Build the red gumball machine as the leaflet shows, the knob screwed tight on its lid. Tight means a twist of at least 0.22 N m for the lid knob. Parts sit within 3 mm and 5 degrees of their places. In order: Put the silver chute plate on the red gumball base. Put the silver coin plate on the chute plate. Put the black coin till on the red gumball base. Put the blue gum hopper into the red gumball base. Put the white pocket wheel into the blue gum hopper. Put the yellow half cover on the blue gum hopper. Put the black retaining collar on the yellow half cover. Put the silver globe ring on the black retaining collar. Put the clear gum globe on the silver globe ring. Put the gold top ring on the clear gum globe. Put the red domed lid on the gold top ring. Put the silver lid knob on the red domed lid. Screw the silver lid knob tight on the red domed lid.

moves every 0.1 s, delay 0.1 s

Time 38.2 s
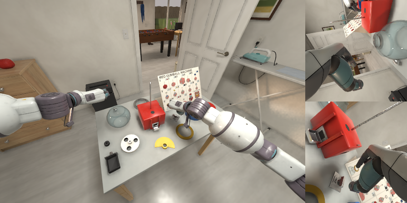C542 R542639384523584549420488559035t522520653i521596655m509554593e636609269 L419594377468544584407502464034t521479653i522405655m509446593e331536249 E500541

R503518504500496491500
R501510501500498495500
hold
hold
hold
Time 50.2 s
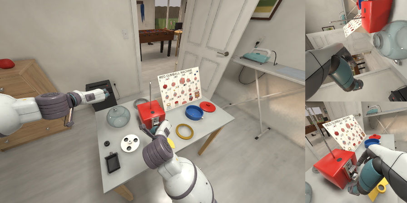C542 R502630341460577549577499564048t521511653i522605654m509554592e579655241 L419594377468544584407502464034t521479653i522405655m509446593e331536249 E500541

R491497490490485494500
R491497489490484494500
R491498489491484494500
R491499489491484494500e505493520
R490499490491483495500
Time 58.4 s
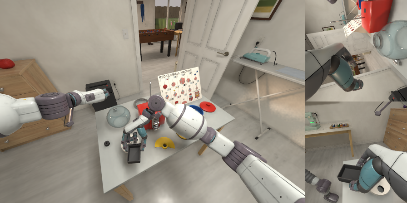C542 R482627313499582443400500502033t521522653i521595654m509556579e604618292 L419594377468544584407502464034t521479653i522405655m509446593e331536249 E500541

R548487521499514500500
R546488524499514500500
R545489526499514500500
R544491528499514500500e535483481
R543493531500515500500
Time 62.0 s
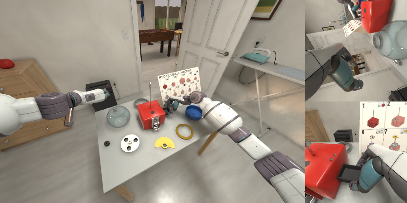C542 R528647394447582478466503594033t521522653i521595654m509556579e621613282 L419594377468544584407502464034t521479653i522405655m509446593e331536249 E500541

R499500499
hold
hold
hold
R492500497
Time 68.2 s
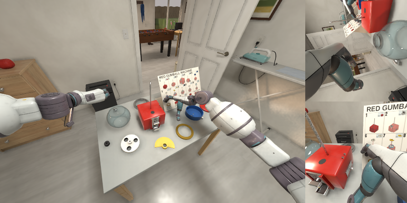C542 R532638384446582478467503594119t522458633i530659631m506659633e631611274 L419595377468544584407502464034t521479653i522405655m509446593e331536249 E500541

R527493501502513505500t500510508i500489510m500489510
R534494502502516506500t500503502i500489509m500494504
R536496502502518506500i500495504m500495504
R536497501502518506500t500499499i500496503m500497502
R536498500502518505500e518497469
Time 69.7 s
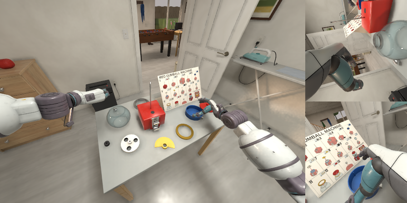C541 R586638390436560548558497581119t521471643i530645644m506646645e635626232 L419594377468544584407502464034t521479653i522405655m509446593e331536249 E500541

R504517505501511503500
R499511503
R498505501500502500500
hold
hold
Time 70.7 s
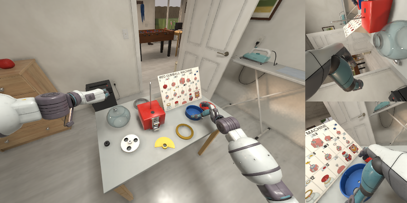C541 R587648393440557556568498573119t521471643i530645644m506646645e623636231 L419594377468544584407502464034t521479653i522405655m509446593e331536249 E500541

R496516504e492505502
R496512503e493504501
R498507501e496503501
Re499501500
R500501500
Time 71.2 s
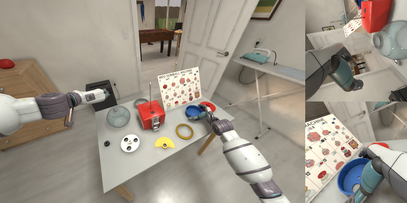C542 R585654395441557556568498573119t521471643i530645644m506646645e621638232 L419594377468544584407502464034t521479653i522405655m509446593e331536249 E500541

Rt500501501i500496502m500497501
Rt500505504i500493505m500494504
Rt500509505i500490506m500490506
Rt500511507i500489507m500489507
Rt500509505i500493503m500495503
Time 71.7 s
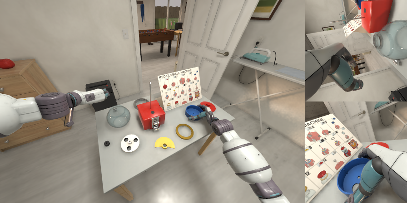C542 R585654395441557557568498573119t521477646i530638649m506638650e621638232 L419594377468544584407502464034t521479653i522405655m509446593e331536249 E500541

Rt500496497i500499500m500495503
Rt501502499i499489504m500499500
Ri498492503
Rt500509503i498493502m500496501
Rt500510504i498495502m500495502
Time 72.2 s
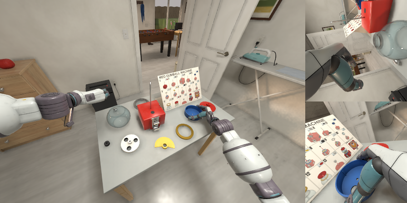C541 R585654395441557557568497573119t521476646i531631653m506633653e620638232 L419594377468544584407502464034t521479653i522405655m509446593e331536249 E500541

Rt500510504
Rt500510503i498493502m500497501
Rt499508502i498491503
R500500500i498489504m500496501
R500490500500499500500t498508502i498488504m500495501
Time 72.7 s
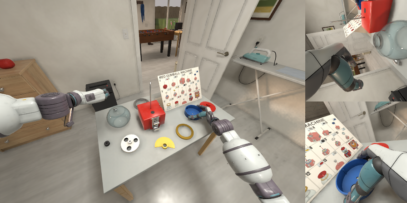C541 R585654395441557557568497573119t523482649i531635652m506631654e621638232 L419594377468544584407502464034t521479653i522405655m509446593e331536249 E500541

R499477500500497500500i498487505m500494501
R495463501500492500500t498510502i499488504
R490455500499486500500t499510502m501494501
R485451499500482500500t498512503i500495501m502490501e551448520
R481451498500481500500m502488501e546446522
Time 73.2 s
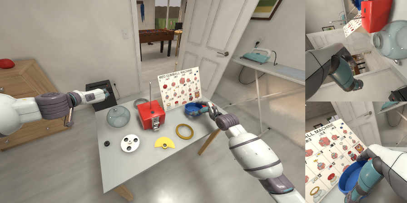C541 R582638395434558548556497582119t522486650i530624656m504634654e637623238 L419594377468544584407502464034t521479653i522405655m509446593e331536249 E500541

R478452498500481501500t498509502i499500500
R476452498500481501500t499507501i499504499m502490501
R473454497500482500500t499504501m502491501
R471455497500482500500t499502500m502491501
R469457497500481500500t499503501m502490502
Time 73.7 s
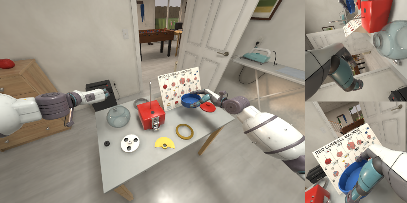C542 R568613392422558523526497596119t521485650i530621656m505634654e648603252 L419594377468544584407502463034t521479653i522405655m509445593e331536249 E500541

R469457497500481500500t499506501m502487502
R467458497500481501500t499508502i499504499m502485502
R465460497500481501500m502488502
R463461497500481500500t499507502m502490502
R462461497500482500500
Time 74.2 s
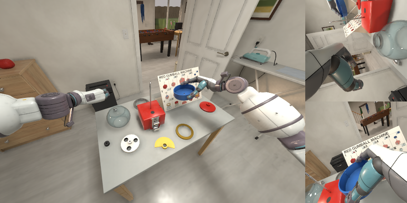C542 R550591390418557495492497600119t520485650i530620656m505633654e642599270 L419594377468544584407502463034t521479653i522405655m509446593e331536249 E500541

R461463497500482500500t499505501m502490501
R460464497500483500500t500504501m502491501
R459466496500487501500t500502500i500505499m501492501
R459467494500492501500t499500500
R458469492500496500500m501492501
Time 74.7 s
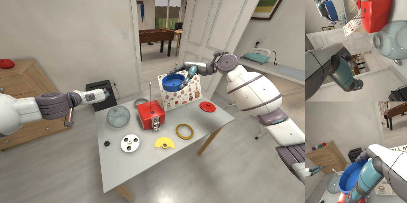C542 R529572387423557472464497593119t521485650i530622656m505633654e630595290 L419594377468544584407502463034t521479653i522405655m509446593e331536249 E500541

R457470492t499503501i499503499m501490501
R455474492t500506501m501491501
R454480493t500504501m501494501e482492521
R457495493t500503500
R461511494t498505501i500499500
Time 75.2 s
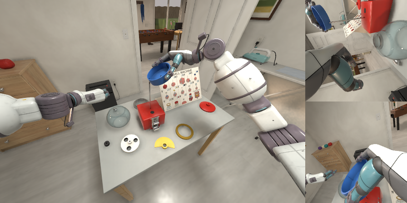C541 R506558383424558470462497592119t522481649i530623656m505632654e620591302 L419594378468544584407502463034t521479653i522405655m509446593e331536249 E500541

R475523497t497509502i500497500m501492501
R488529500t495511503i500495501m501488502
R496522501t495512503i500497501m501485502
Rt496510502
Rt498509502i500502499m501486502
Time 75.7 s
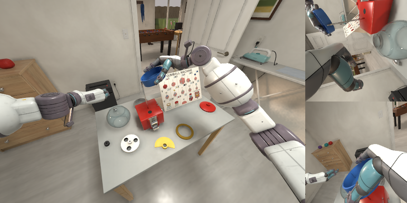C542 R498566381424557470462497592119t520485650i529615658m506636653e617595301 L419594377468544584407502464034t521479653i522405655m509446593e331536249 E500541

R498502499t499506501i500502499
Rt499503500i500503499m501485502
Rt499501500i500504499m501486502
R500503500t499499499i500505499m501487502
R504503501t499500500
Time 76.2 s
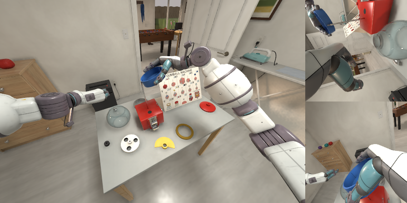C542 R498566381423557470462497593119t520485650i530618656m506636653e617595301 L419594377468544584407502464034t521479653i522405655m509446593e331536249 E500541

R508502503t499503501i500501500m500487502
R511502503t499507502i500497501m500485503
R511502503t500508502i500495501m500484503
R511502504i500497501m501486503
R510502504t500504501
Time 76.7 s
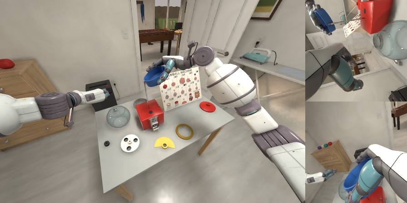C542 R503566384423557471462497593119t520486650i529617657m505637653e619595300 L419594377468544584407502464034t521479653i522405655m509446593e331536249 E500541

R509502504t499502500i500502499
R509502504t499501500m502486502
R508502503t499502501i500501500m502485503
R507502502t500504501i500502499m501482502
R507501502t500507502i500501500
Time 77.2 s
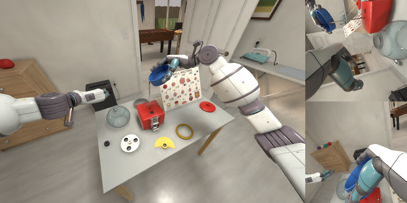C542 R508566386423557470462497593119t520483650i529615658m506636654e621594299 L419594377468544584407502464034t521479653i522405655m509446593e331536249 E500541

R509499503i500501500m501486502
R509499504t499506501i500503499
R508499503t498505501i500503499
R505500502t498503500i500503499m501486502
hold
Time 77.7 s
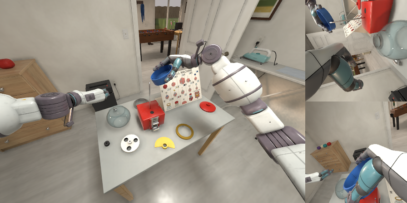C542 R512566387423557470462497593119t521485650i529613658m505636654e622594298 L419594377468544584407502464034t521479653i522405655m509446593e331536249 E500541

hold
Rt498505502i500504499m501483502
Rt498507502i500503499
Ri500502499
R500498500500500501500t499508502i500504499m501486502
R499493499500499507500t499504501i500506499
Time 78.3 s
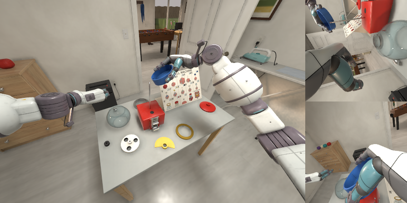C542 R512565387423557470462497592117t520486650i529610658m505636654e622594298 L419594377468544584407502464034t521479653i522405655m509446593e331536249 E500541

R497488498500498514500t499502500i500508498m501486502
R494488497500497518500t499501500i501509498m501486502
R491489496500497519500t499500500m501487502e486525492
R485493494499498519500
R481496492499498519500i500505499
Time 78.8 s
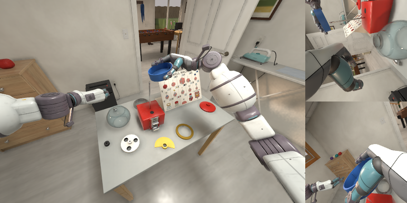C542 R508559385411531467461485591119t521483650i530615657m505636654e615606295 L419594377468544584407502464034t521479653i522405655m509446593e331536249 E500541

R478500490499497518500
R479499492499497516500i500505499
R487499495500499510500
R496500498500500504500m501489501
Rt500502500
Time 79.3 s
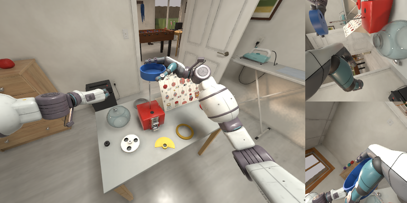C542 R499557382407511464463477590119t521483650i530621656m505636654e605618291 L419594377468544584407502464034t521479653i522405655m509446593e332536249 E500541

hold
hold
Rt499505501i500498500m501487502
R498501500t498511503i500494501m501485502
R492505497500499500500t498512503i500494501m501484502
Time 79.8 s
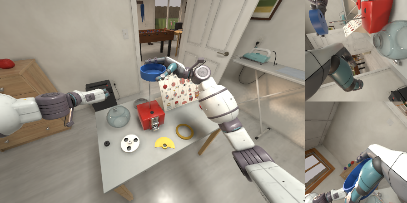C542 R499558382407510464462477590119t521484649i530617657m506635654e604618291 L419594377468544584407502464034t521479653i522405655m509446593e331536249 E500541

R486510495t498510503m501486502
R487516496t498507502i499500500m501486502
R492518498t498504501i500503500m501487502
R498512499t499503500i500504499
R500504499t499501500i500505499m501488502
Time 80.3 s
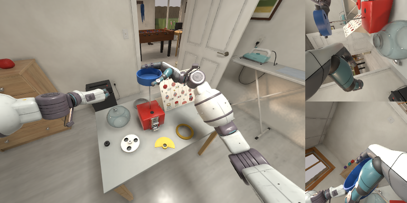C542 R494565380408510463462477590119t521485650i529617657m506636654e602622289 L419595377468544584407502464034t521479653i522405655m509446593e331536249 E500541

Rt499500500i500504499
R500500500
Rt499503501i500499500
Ri500499500
Rt499503500i500501500
R500503500t499502500m500490501
R500506500500500501500t500501500i500502499
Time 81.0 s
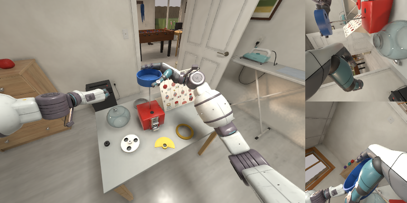C542 R494565380408510463462477590119t521483649i529622656m506634654e601623289 L419594377468544584407502464034t521479653i522405655m509446593e331536249 E500541

R500507500t500502501i500499500m500488501
R500505500t499508503i500495501m501487502
R500505500t499513504i500495501m501486502
R500505500t498513503i500498500
Rt498510502i500502499m501487501
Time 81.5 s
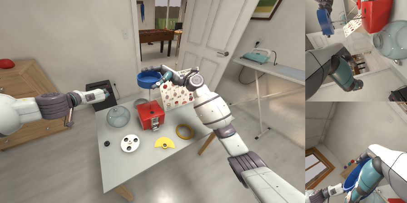C541 R495568380407510463462477590119t522484650i529611658m505635654e601624287 L419594377468544584407502464034t521479653i522405655m509446593e331536249 E500541

R499501500t497505501i500506499
Rt496501500i501509498m502487502
Rt496500499i501509498
Rt497500500i500506499
Rt498501500m501488502
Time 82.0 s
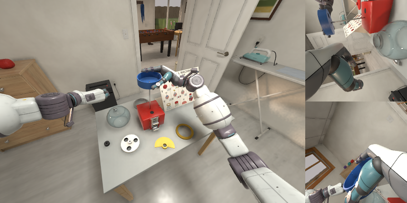C542 R495569380407510463462477590119t521483649i530616657m506635654e601625287 L419594377468544584407502464034t521479653i522405655m509446593e331536249 E500541

R500502500t499505501i500503499m501486501
R500514500t499508502i500499500
R500527500t499506501i500499500m501488501
R500538500t497504501
R499546501i500501500
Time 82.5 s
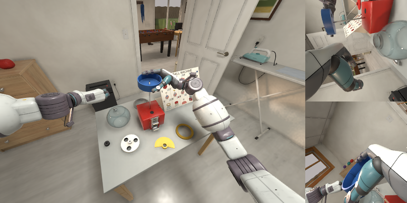C541 R495579380408510463462477590119t522484650i529618657m506634654e599629283 L419594378468544584407502464034t521479653i522405655m509446593e331536249 E500541

R499544501t497504501m500488502e494514485
R499544501i500499500
R500544501
R500544501
R499545501
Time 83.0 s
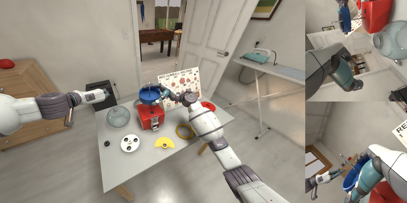C541 R495603380408509463462477590119t521484650i529617657m506635654e594636276 L419594377468544584407502464034t521479653i522405655m509446593e331536249 E500541

R499543500t498502501i500502500m501488502
R500537500t497502500i500503499m500489501
R500527501t498502500
R499514501
Rt498506502i500501500m501488502
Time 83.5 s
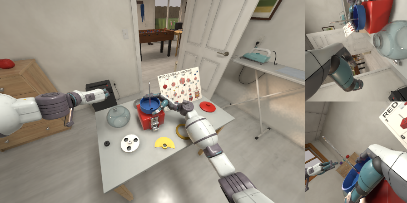C542 R494619380408509463462477590119t522483649i529616657m506633654e589641271 L419594377468544584407502464034t521479653i522405655m509446593e331536249 E500541

Rt498511503i500499500m501486502
Rt498513503i500498500
Rt498512503
Rt497507502i500501500m501487502
R499500501500500500500t497502500i500505499m502488502
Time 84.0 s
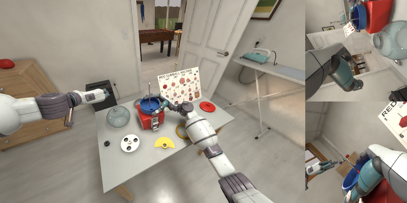C541 R495619380408510463462478590119t522485650i529614657m505635654e589641271 L419594377468544584407502464034t521479653i522405655m509446593e331536249 E500541

R500504501498500499500t497501500i500506499m501489502
R500509500496499498500t498501500i500506499m501490501
R500511500
R500509500
R500505499t499504501i500499500m501488502
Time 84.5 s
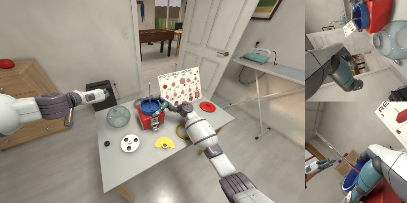C542 R495624380408510462461482590119t522483649i529620656m506634654e590641271 L419594377468544584407502464034t521479653i522405655m509446593e331536249 E500541

R500502499t498505501i500499500m501487502
Ri500499500
R500501500t496504501m501488502
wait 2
Rt498502500i500502499m500494501
Rt500500499i500501500m500499500
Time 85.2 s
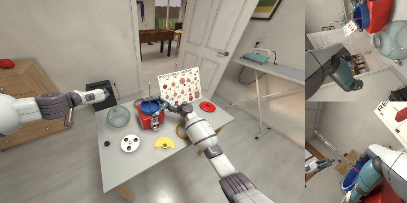C541 R495624380408510462461482590119t523484650i529613658m506635654e590641271 L419594377468544584407502464034t521479653i522405655m509446593e331536249 E500541

Rm500500499
Rt500499499i500504499m500501499
Rt500499499
Rt500498499i500503499m500501499
Rt500495498i500510498m500505497
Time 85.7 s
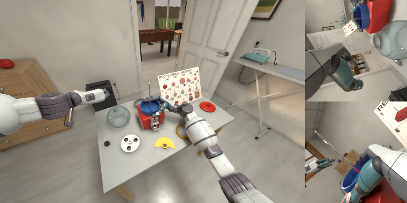C542 R495624380408510462461482590119t523482648i529612658m506637653e590641271 L419594377468544584407502464034t521479653i522405655m509446593e331536249 E500541

Rt497493497i500520494m500507494
Rt499494498i501523492m500505496
Rt499497499i501517493m500501498
Rt501500500i501516492
Rt500501500i500513493m500498500
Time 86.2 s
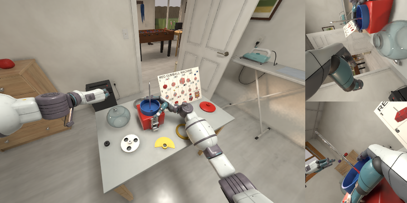C542 R495624380408510462461482590119t522475646i530634652m506642648e590641271 L419594377468544584407502464034t521479653i522405655m509446593e331536249 E500541

Ri500510494
Ri500502498
R503498501t498497499i500501499m500502499
R509495504i500500499e508496503
R512488505t500497499
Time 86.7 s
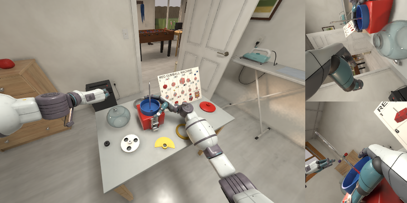C541 R496623380408510462461482590119t520474645i530642646m506642647e591640271 L419594377468544584407502464034t521479653i522405655m509446593e331536249 E500541

R512479505t501499499i500501499
R510474504
R507477502
R504485501
R502493501
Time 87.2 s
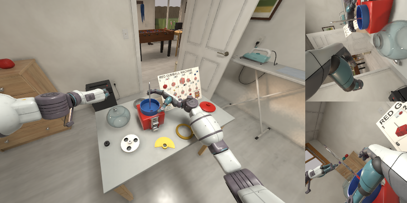C541 R501612382408510462461482590119t521473644i530643646m506643647e595636274 L419594377468544584407502464034t521479653i522405655m509446593e331536249 E500541

hold
hold
hold
Rt500501501i499498501m499492501
R500500500t500505504i496494504m499461499
Rt500509506i493489507m501424475
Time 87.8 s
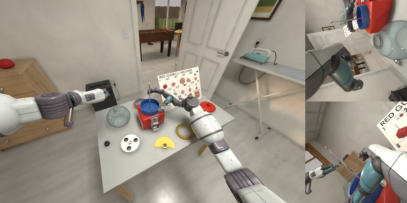C541 R501612382408510462461482590119t521474645i529641647m505631648e595636274 L419594377468544584407502464034t521479653i522405655m509446593e331536249 E500541

Rt502512506i493486507m502427455
Rt501511505i496491504m502452453
Rt500505502
Ri499500500m501495489
Rm501498493
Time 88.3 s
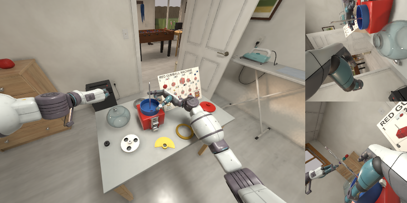C542 R501612382408510462461482590085t522486652i522628653m508555598e595636274 L419594377468544584407502464034t521479653i522405655m509446593e331536249 E500541

R502500499t500504501i500498500
R513497496500500496500t500507502i500494502
R526495491501501492500t500510501i500491501
R535496479502501489500t500511501i500490501
R536501465502501486500t500510500i500489500e552484473
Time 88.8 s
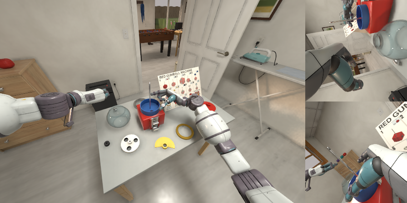C542 R510611377409520463460485590071t522495654i522619655m509554593e607633270 L419594377468544584407502464034t521479653i522405655m509446593e331536249 E500541

R530505456503500485500i500490500e554482466
R521508451503500485500t500503498i500489500
R510512449502500485500t500505499i500489500
R500514449502500485500t500508500i500489500
R487516451502500486500t500511500i500489500
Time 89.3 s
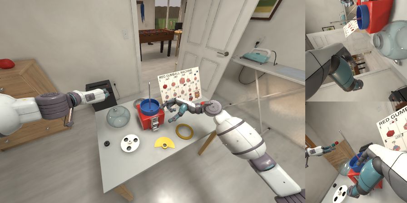C541 R520617352418546466458492591052t522506653i522602655m509554593e632624252 L419594377468544584407502464034t521479653i522405655m509446593e331536249 E500541

R476518456502500486500t500511500i500489500
R465519464502500485500t499511500i500489500
R457518472503500485500t500511500i500495500
R451517481503500487500t500510500i501495500
R449518488502500489500t500510500i500497500
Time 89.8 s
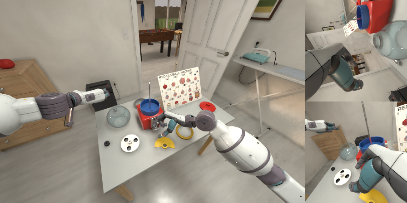C541 R501628334433567470458499591029t521522653i522590655m509554593e631624252 L419594377468544584407502464034t521479653i522405655m509446593e331536249 E500541

R449519493501500493500t500504500i501491499m500500498
R449519498t500498500i500499500m500500499
R450521501t501500500
R453522503t500502500m500500501
R464523503t500504500
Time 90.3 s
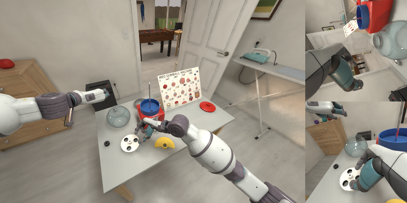C542 R474639333437572470457501590024t522526653i523587655m509554592e609637261 L419594377468544584407502463034t521479653i522405655m509446593e331536249 E500541

R477520502
R490512501
R497504500
hold
hold
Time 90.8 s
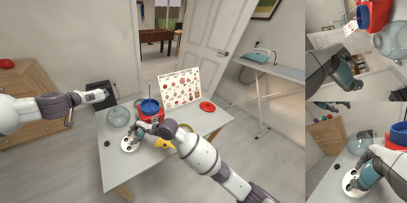C541 R468645333437572470458501591021t522529653i523587655m509554593e603640261 L419594377468544584407502464034t521479653i522405655m509446593e331536249 E500541

hold
R498509500
R496517499
R495518498
R496513498500501499500
R498507498
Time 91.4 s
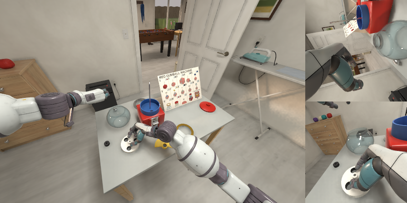C542 R466651333437572470458501591021t522529653i523587655m509554593e601642258 L419594377468544584407502464034t521479653i522405655m509446593e331536249 E500541

hold
R500501500
Rt499501500i500498500
Rt499504500i500495500
Rt499508500i501492500
Rt499511500i501490500
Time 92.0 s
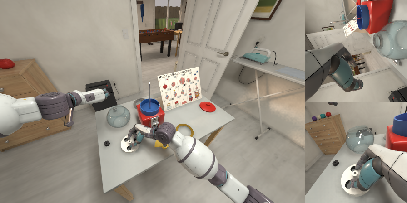C541 R466652332437572470458501591016t523532653i523583655m509554593e601642258 L419594377468544584407502464034t521479653i522405655m509446593e331536249 E500541

Rt499503499i500497499
Rt500512497i502487497m500500497
Rt502522493i504478493m500499496
Rt501518495i503482495
Rt501512497i502489497m500500496
